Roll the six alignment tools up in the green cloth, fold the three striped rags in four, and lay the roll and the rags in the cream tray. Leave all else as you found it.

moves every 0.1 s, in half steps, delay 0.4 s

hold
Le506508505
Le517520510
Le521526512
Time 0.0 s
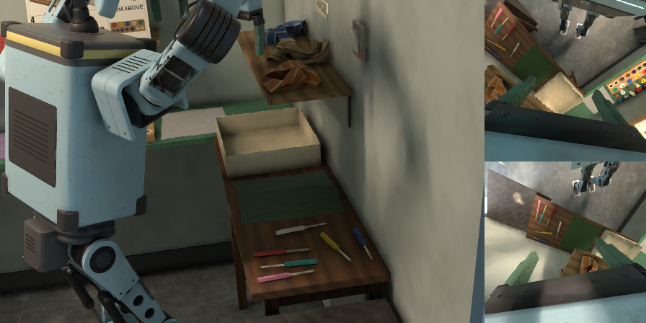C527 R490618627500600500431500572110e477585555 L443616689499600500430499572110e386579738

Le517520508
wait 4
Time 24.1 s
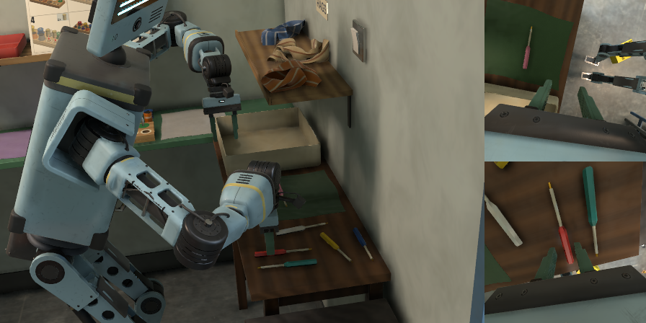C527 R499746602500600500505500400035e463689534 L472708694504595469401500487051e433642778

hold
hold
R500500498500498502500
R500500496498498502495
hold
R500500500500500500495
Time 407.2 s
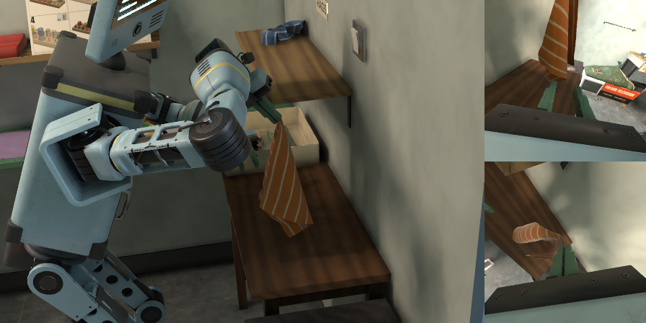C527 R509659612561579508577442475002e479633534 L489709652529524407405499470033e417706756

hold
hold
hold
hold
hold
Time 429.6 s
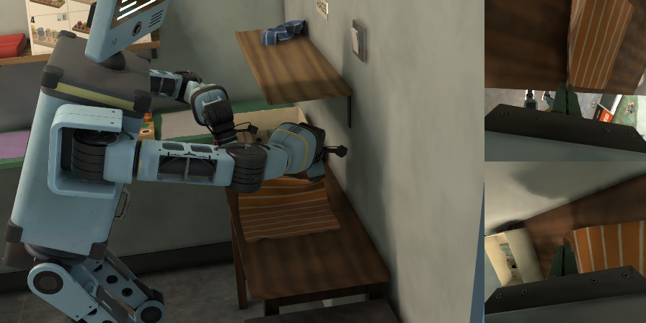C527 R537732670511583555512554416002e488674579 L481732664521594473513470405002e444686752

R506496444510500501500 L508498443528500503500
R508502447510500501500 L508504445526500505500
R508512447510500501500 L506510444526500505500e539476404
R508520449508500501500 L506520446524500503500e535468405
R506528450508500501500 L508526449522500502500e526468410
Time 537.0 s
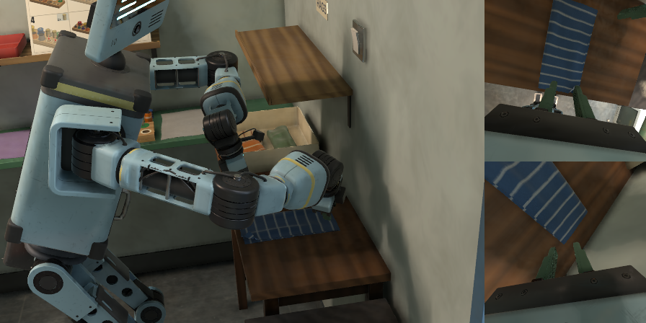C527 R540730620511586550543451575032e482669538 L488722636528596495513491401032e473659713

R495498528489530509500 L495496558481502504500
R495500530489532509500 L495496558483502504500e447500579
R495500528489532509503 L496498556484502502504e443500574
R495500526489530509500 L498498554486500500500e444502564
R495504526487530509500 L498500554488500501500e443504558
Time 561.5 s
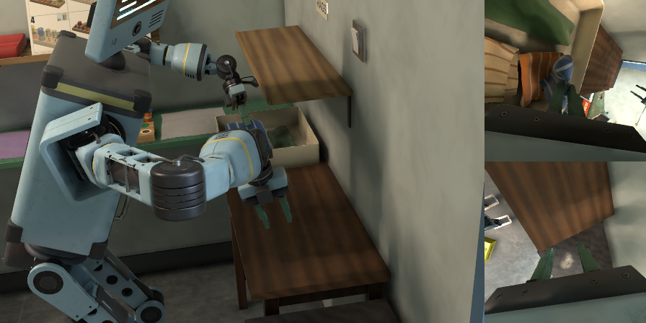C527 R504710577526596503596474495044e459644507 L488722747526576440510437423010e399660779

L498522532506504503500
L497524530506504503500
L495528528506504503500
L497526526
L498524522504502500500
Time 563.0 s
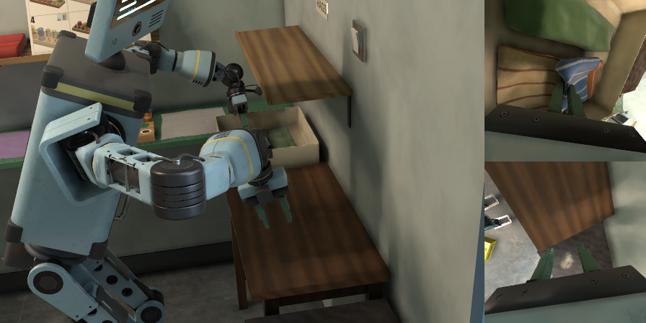C527 R504710577526596503596474495044e459643507 L487738766518583447508445417011e407664778

L500500504500500502516
L500498504
L499498506500500500503
L499496508
L499492510502500500500
L499490512
L496490514504500500500
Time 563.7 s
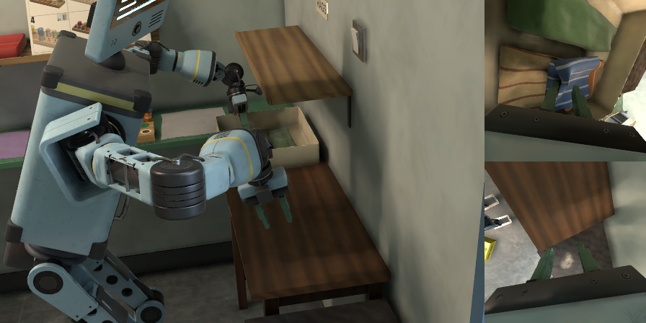C527 R504710577526597503596474495044e459643507 L487738767517583447508445417030e407664778

L498488514506500501500
L498484516
L496482518504498498500
L494478517506496499500
L492472513506496497500
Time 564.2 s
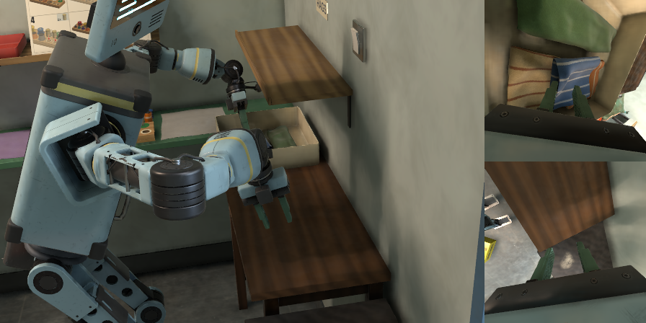C527 R504710577526597503596474495044e459643507 L486736770517584449508447415030e406663778

L491466507504496496504
L486460498506494497500
L483456488509492495504
L482456480511494495500
L481458474510498497507
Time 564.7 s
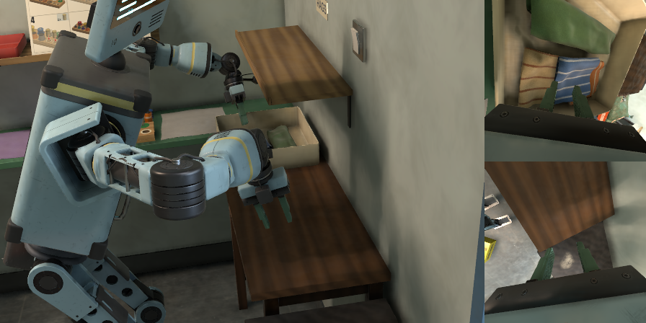C527 R504710577526597503596474495044e459643507 L485730774520586453509451413030e403661779

L484462462514498500500
L487466454516498500505
L489474456514500502500
L492482467510500501500
L496492481506500501500
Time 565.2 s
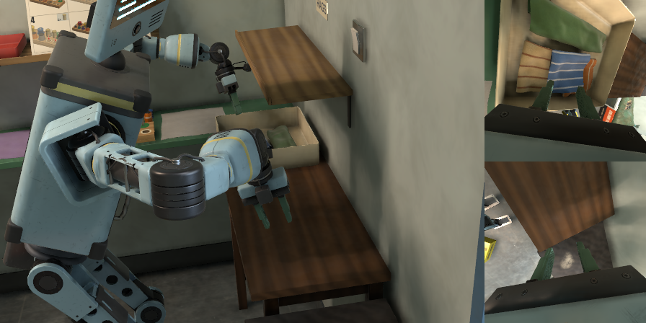C527 R504710577526596503596474495044e459643507 L480718769525589463512459409045e390655780

L499498494
hold
hold
L498498482502500496505
L496498461505498491514
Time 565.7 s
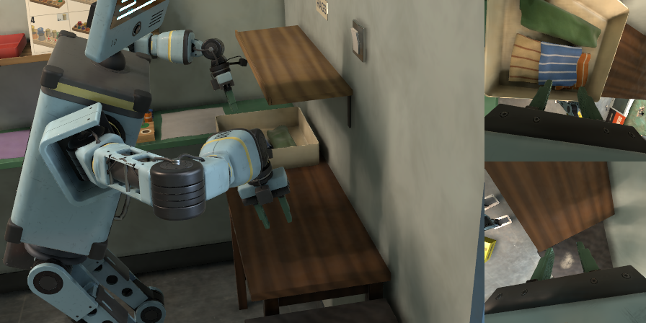C527 R504710577526597503596474495044e459643507 L478713761525593473513469406050e387654780

L495496441510496485500
L496496425512494483508
L499496417514496483500
L505498418514496485506
L509498421513496487500
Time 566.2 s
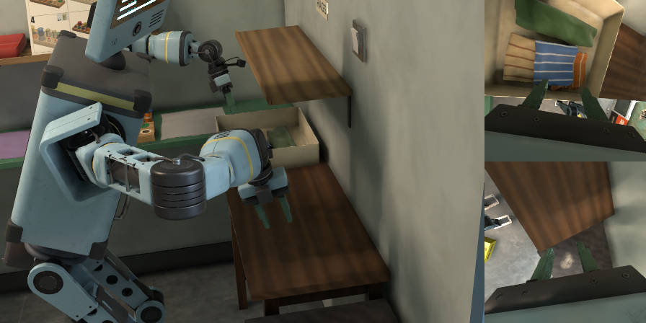C527 R504710577526597503596474495044e459643507 L477712753531592477512472405064e384653780

L513500419513498487506
L515502419515500488500
L515502421517502490506e581522495
L517502419517504492500e598520487
L521502420519506492504e609526478
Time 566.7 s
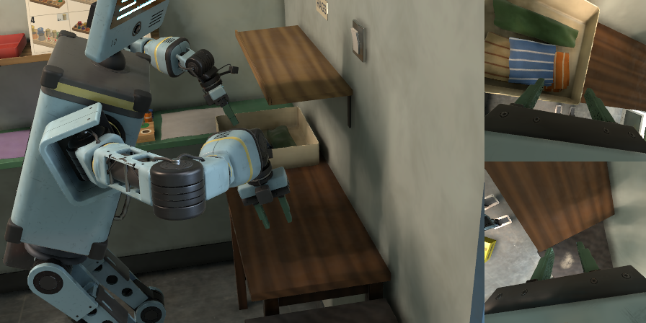C527 R504710577526597503596474495044e459643507 L479712731544589490512483402084e391655780

L521506420519508492500e614530467
L523506420519508492504e618528455
L525506420521510494500
L527506423521510496500
L525506438518508500500
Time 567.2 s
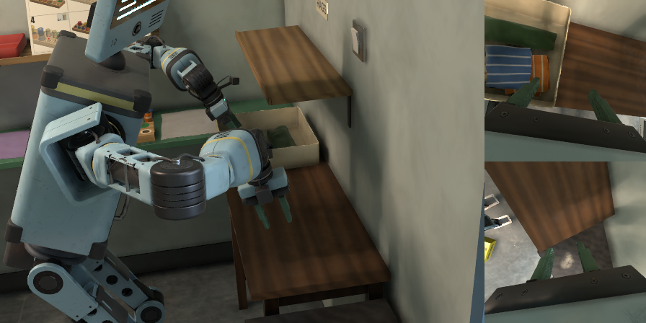C527 R504710577526597503596474495044e459643507 L484712709552585503507499400094e417662775

L517506456512506501500
L509502477506504499500
hold
hold
hold
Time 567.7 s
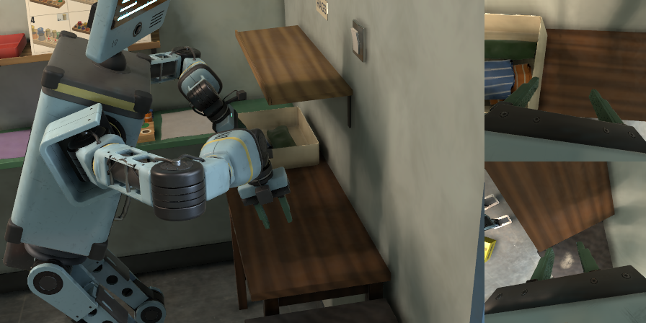C527 R505710577526597503596474495044e459643507 L490714691555583513499516401098e443668760

hold
hold
hold
hold
hold
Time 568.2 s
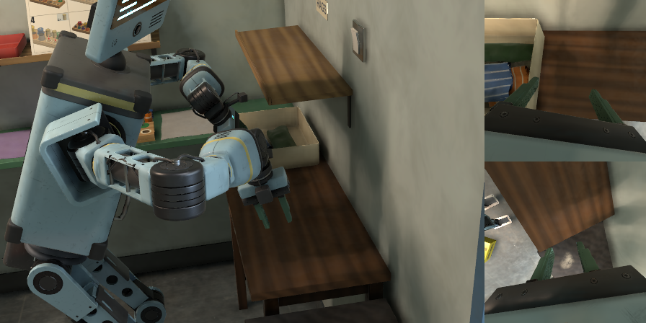C527 R504710577526597503596474495044e459643507 L490714690556582513499517401098e444668759

hold
hold
hold
hold
hold
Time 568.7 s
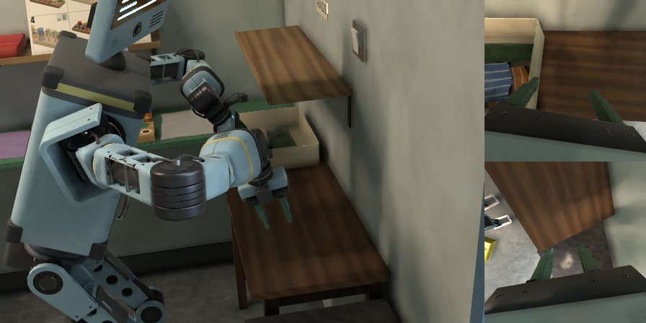C527 R504710577526597503596474495044e459643507 L490714690556582513499517401098e444668759

done
